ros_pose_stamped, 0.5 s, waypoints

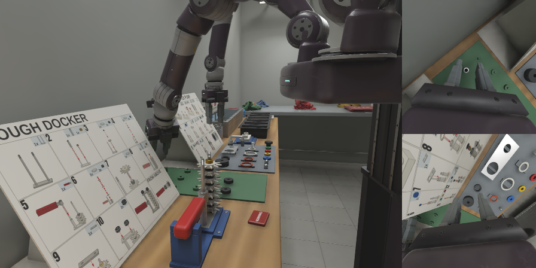R 366 -350 168, 1 -1 -100, -80 -60 0, 41. L 528 -122 100, 30 -44 -85, -83 -56 0, 33. Base. Camera 246 719 326, 16 -97 -19, -99 -16 -2
right_pose: {position: {x: 0.3657, y: -0.3503, z: 0.1675}, orientation: {x: 0.894, y: -0.449, z: 0.005, w: 0.002}}
right_gripper: {position: 0.0409}
left_pose: {position: {x: 0.5283, y: -0.1217, z: 0.0996}, orientation: {x: 0.849, y: -0.450, z: 0.245, w: 0.131}}
left_gripper: {position: 0.0331}
base: {forward: 0.0000, left: 0.0000, turn_left: 0.000}

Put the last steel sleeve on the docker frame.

right_pose: {position: {x: 0.3661, y: -0.3505, z: 0.1673}, orientation: {x: 0.894, y: -0.449, z: 0.005, w: 0.002}}
left_pose: {position: {x: 0.5302, y: -0.1186, z: 0.0315}, orientation: {x: 0.849, y: -0.450, z: 0.246, w: 0.131}}
base: {forward: 0.0001, left: -0.0001, turn_left: 0.000}
